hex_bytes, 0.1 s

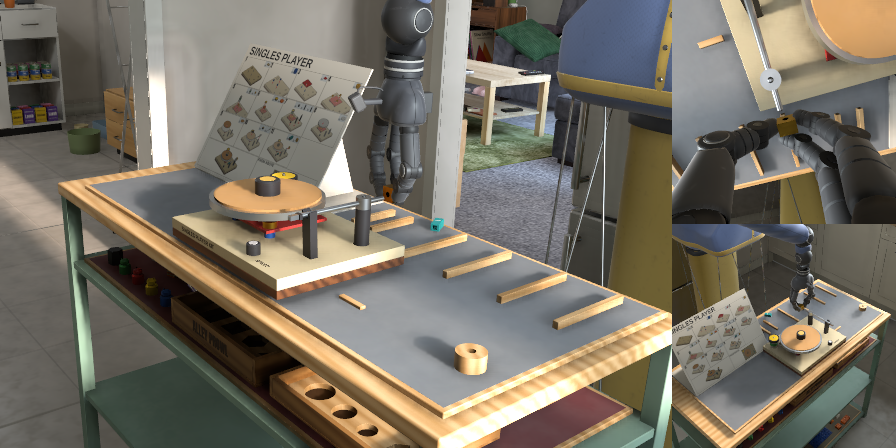R 103 372 1226, -2 100 1, -31 -1 95, 6, tips 0 -17 175, 15 20 178, -15 3 175. Base. Camera 500, 1 33 94, 100 -3 0

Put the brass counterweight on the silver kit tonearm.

800800800800800800FFF800800800800800800800800800800800800
